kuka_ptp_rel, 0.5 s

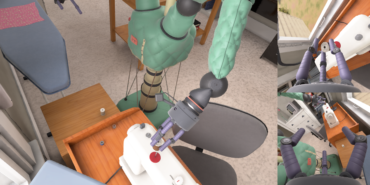R joints 14 20 19 97 55 75 45, 496 -81 1205, -1 96 -27, 100 1 0, 102. L joints 51 15 25 82 70 28 36, 536 615 1080, 76 2 -66, -30 -88 -37, 33. Torso joints 328. Camera 771 784 1629, -41 -51 -76, -82 56 7

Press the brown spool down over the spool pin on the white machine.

L: PTP_REL {A1 -0.14, A2 1.23, A3 0.04, A4 -1.12, A5 0.30, A6 -0.17, A7 -0.24}
L: GRIP(21.3)
